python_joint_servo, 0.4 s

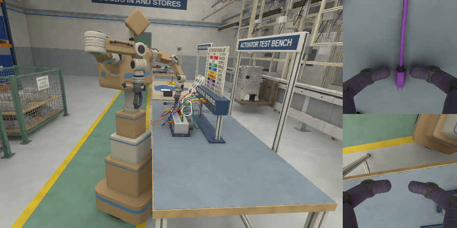R joints 114 61 -110 128 -84 9 48, 298 -361 240, -1 0 -100, -29 96 0, 22, tips 0 -20 130, 0 19 131. L joints 73 76 -126 96 -44 -5 -150, 184 511 1, -13 -3 -99, 20 -98 0, 26, tips 0 21 130, 0 -21 131. Torso joints 595. Base. Camera 842 -1214 550, -35 88 -32, 92 39 5
right.servo_j([1.985, 1.065, -1.928, 2.229, -1.460, 0.162, 0.841])
right.gripper.move(0.022)
right.move_thumb(0.000, -0.020, 0.130)
right.move_index(0.000, 0.019, 0.131)
left.servo_j([1.277, 1.322, -2.202, 1.672, -0.769, -0.087, -2.626])
left.gripper.move(0.026)
left.move_thumb(0.000, 0.021, 0.130)
left.move_index(0.000, -0.021, 0.131)
torso.move(0.595)
base.move(0.000, 0.000, 0.000)

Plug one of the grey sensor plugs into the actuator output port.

left.servo_j([1.282, 1.329, -2.201, 1.682, -0.776, -0.091, -2.625])
left.move_thumb(0.000, 0.022, 0.130)
